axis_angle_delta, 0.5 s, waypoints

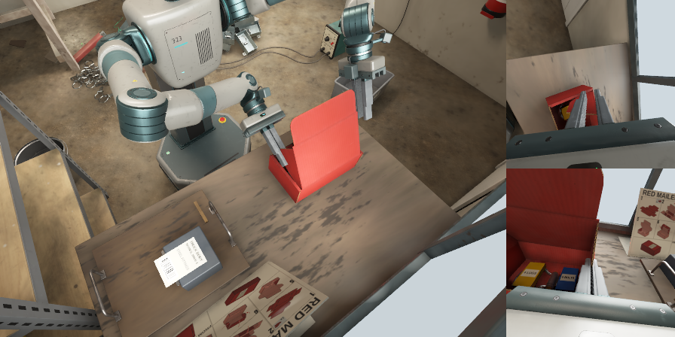R 666 -42 119, 90 -11 -43, -12 -99 0, 2. L 722 223 188, 53 -10 -84, 83 -14 54, 19. Base. Camera 940 -400 811, -39 33 -86, 64 77 0

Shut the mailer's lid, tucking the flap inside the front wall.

right position: 0.0 0.0 -0.2; rotation: 0.07 0.94 0.35 0.7; gripper: 0.0
left position: 2.4 -7.2 8.8; rotation: 0.15 0.99 0.08 20.1; gripper: 6.3
base: 0.0 0.0 0.0
